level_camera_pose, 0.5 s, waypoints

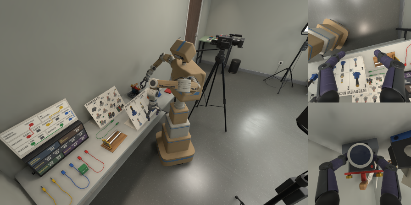R -176 1095 1700, -51 72 -47, 58 -11 -81, 46, tips 0 -31 145, 0 32 146. L -11 835 852, 0 100 0, -70 0 -71, 73, tips 0 45 146, 0 -45 147. Base. Camera 2033, 0 63 78, 100 0 0
R456774675449572453558489419046t500500500i500500500 L497709463500600500430500429073t500500500i500500500 B500500500

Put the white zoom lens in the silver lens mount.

R452774674433564463571541442031t500535485i500450475 L497709463500600500430500429074
